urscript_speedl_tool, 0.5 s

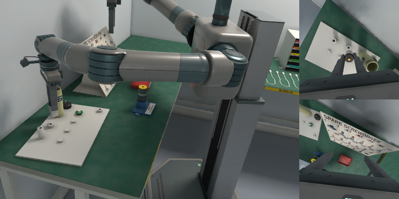R -171 375 1420, 0 100 0, -7 0 100, 128. L -350 589 939, -1 100 0, -53 -1 85, 34. Camera 701, 4 49 87, 100 -8 0

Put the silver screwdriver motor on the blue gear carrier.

speedl(in_tool([0.000, 0.000, 0.000, 0.00, 0.00, 0.00]), a=5) # right
rq_move(0) # right
speedl(in_tool([-0.222, -0.009, -0.080, 0.00, -0.02, -0.02]), a=5) # left
rq_move(201) # left
